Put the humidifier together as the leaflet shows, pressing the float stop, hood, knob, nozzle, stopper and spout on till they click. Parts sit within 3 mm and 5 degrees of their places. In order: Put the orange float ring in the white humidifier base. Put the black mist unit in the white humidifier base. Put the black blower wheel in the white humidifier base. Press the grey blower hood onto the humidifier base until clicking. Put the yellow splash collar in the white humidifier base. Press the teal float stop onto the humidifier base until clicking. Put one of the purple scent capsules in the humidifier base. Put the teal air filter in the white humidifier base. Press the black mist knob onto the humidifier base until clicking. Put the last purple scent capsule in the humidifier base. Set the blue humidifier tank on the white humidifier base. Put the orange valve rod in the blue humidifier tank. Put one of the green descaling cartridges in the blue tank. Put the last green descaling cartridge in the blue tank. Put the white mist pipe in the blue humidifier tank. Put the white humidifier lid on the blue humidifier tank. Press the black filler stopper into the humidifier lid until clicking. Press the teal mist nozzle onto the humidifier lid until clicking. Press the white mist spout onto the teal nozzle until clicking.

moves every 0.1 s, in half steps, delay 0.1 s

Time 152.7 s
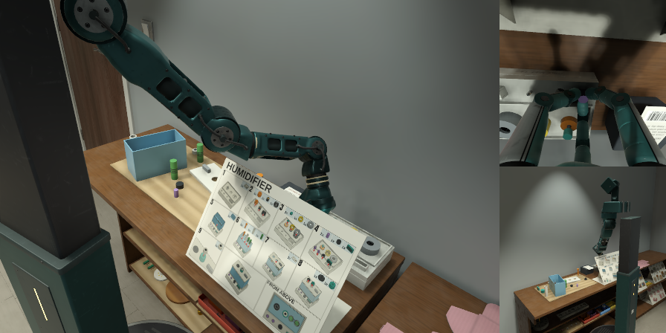C532 R552672443500600505467495594010t500487652i512507652m488507652e486593440

hold
R500500500
hold
Rt500507497i490494495m509495496
R500498500t500500499i499500500m501500500
Rt500499500i501500500m499500500
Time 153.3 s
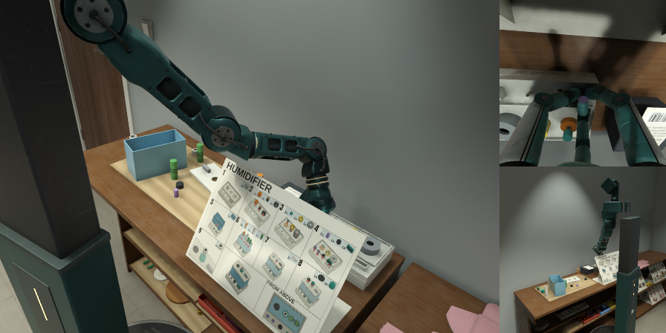C532 R552673443500600505467495594011t500487652i512507652m488507653e486593440

Rt500499499i501501499m499501499
Rt500498500i501501499m499501499
Rt500498500i502501500m498501500
R500498500t500494500i505503500m495503500
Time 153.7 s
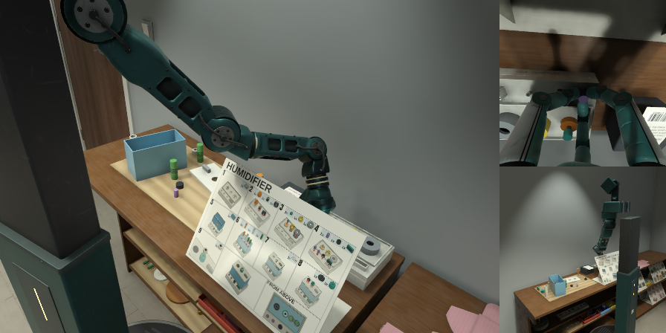C532 R552672443500600505467495594016t500484652i514508652m486508652e486593440

R501496502t500495500i504502500
R499488502500502500500m497502500
R498476501502506499500
R502472506507514496500
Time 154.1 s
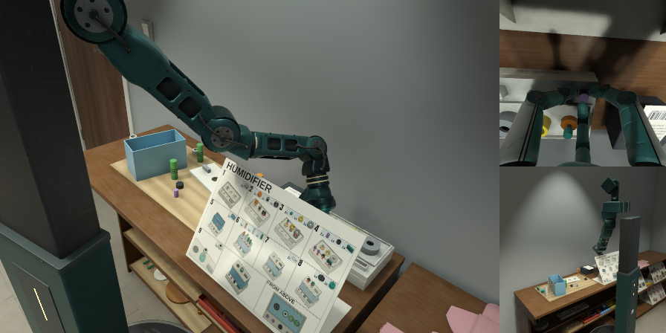C532 R552670443501600505468495595025t500479652i518511652m482511652e485594439

R505478517515524494500
R509484533520532490500
R515484548524538488500
R517482556527542486500
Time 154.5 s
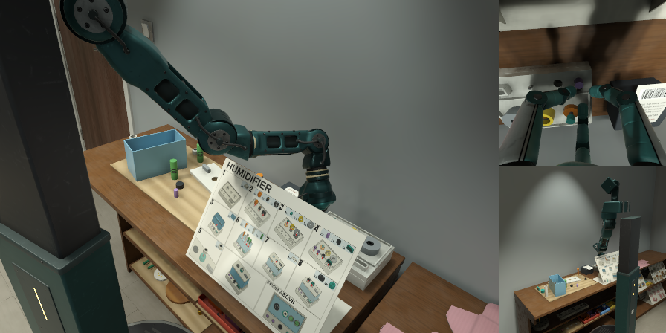C532 R554666448509598516486485598026t500479652i518511652m482511652e484594439

R517480557528546488500
R514480554528546490500
R516478554528546490500
R513478550527546493500
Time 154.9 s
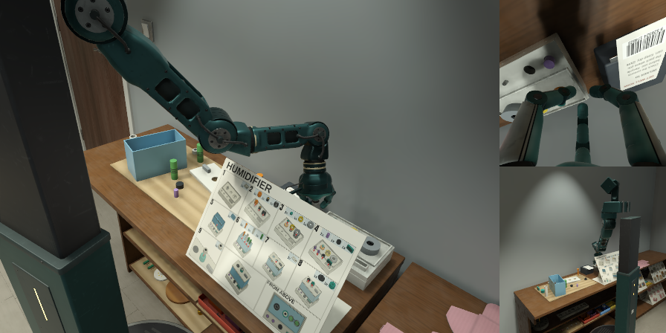C532 R558661461525592530517465592026t500479652i518511652m482511652e484594441

R513476548528548495500
R510476545528548497500
R505476542527548499500
R504476538525548502500
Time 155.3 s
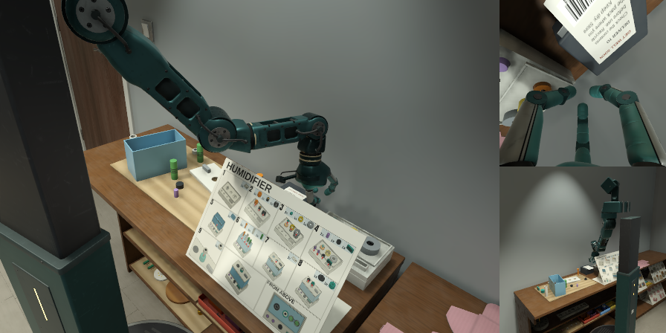C532 R561656471541584536545447572026t500479652i518511652m482511652e483595442

R501476535524548504500
R497478534522548506500
R494478531523548510500
R489480528522548513500
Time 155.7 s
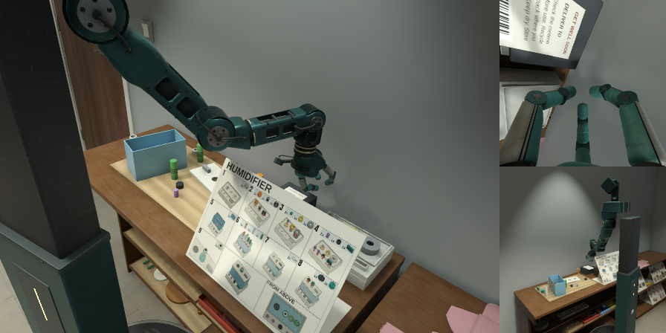C532 R561651479551580533568440542026t500479652i518511652m482511652e482595444

R486480524520548513500
R480482524521548517500
R475480523520548520500
R468482521518548522500
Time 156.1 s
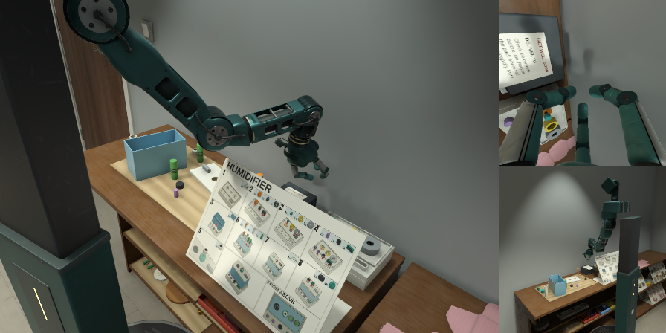C532 R557647484552581526583445504026t500479652i518511652m482511652e481595445

R463484518517546524500
R459484515515544527500
R454480514514544529500
R451480511514542529500
